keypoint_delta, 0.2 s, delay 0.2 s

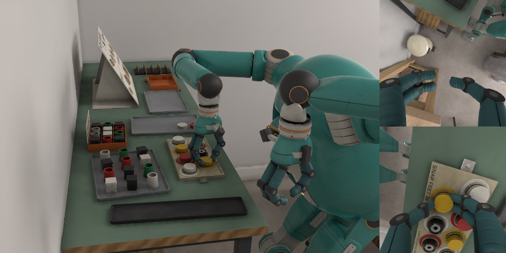R 62 619 1175, 0 100 -1, -87 0 -50, 28, tips 0 -23 145, 12 22 146, -12 23 146. L 204 482 745, 0 100 0, 85 0 53, 22, tips 0 20 129, 12 -19 131, -12 -19 131. Base. Camera 651, 1 40 92, 100 -2 0

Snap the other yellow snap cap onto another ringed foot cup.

R500500500506500503494500497t500496500i500504500m500504500 L500500500504500503496500498t500500501i500500500m500500500 B500500500
